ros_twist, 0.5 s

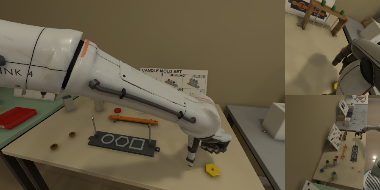R 580 -329 53, 1 0 -100, 95 -30 0, 62, tips 21 9 177, 21 123 178, 9 62 105, -14 57 94, -31 56 85. Base. Camera 157 -332 495, 77 46 -44, 51 -86 -2

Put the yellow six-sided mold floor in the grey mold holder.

twist: {linear: {x: -0.011, y: -0.035, z: 0.031}, angular: {x: 0.00, y: 0.00, z: -0.03}}
gripper: {position: 0.062}
thumb: {thumb_x: 0.000, thumb_y: 0.000, thumb_z: 0.000}
index: {index_x: 0.000, index_y: 0.000, index_z: 0.000}
middle: {middle_x: 0.000, middle_y: 0.000, middle_z: 0.000}
ring: {ring_x: 0.000, ring_y: 0.000, ring_z: 0.000}
little: {little_x: 0.000, little_y: 0.000, little_z: 0.000}
cmd_vel: {linear: {x: 0.000, y: 0.000}, angular: {z: 0.000}}
